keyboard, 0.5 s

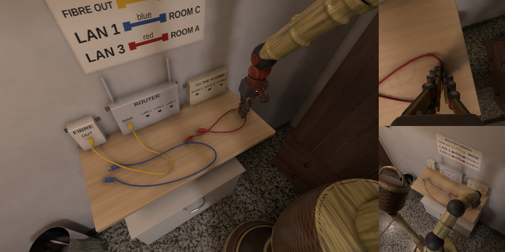R 232 596 551, -1 100 5, 96 0 28, 3. Camera 624, -1 78 62, 100 1 0

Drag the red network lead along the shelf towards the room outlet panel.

> d21 f5 w16 q5 x3
